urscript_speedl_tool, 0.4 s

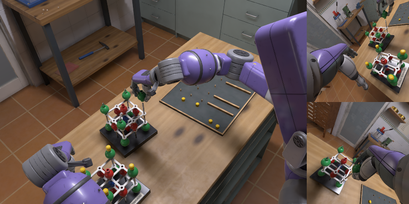R -86 740 732, -11 99 9, -73 -14 67, 28, tips 15 24 124, 24 66 126, 7 68 125, -10 43 56. L -271 702 410, 0 100 0, 30 0 -95, 96, tips 15 12 123, 21 -106 124, 4 -106 125, -13 -107 122. Base. Camera 978, -4 73 68, 100 6 0

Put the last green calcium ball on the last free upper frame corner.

speedl(in_tool([0.003, -0.004, 0.017, 0.01, -0.02, 0.00]), a=5) # right
rq_move(219) # right
set_thumb([0.000, 0.000, 0.000]) # right
set_index([0.000, 0.000, 0.000]) # right
set_middle([0.000, 0.000, 0.000]) # right
set_ring([0.000, 0.000, 0.000]) # right
speedl(in_tool([0.000, 0.000, 0.000, 0.00, 0.00, 0.00]), a=5) # left
rq_move(0) # left
set_thumb([0.000, 0.000, 0.000]) # left
set_index([0.000, 0.000, 0.000]) # left
set_middle([0.000, 0.000, 0.000]) # left
set_ring([0.000, 0.000, 0.000]) # left
set_base([0.000, 0.000, 0.000])
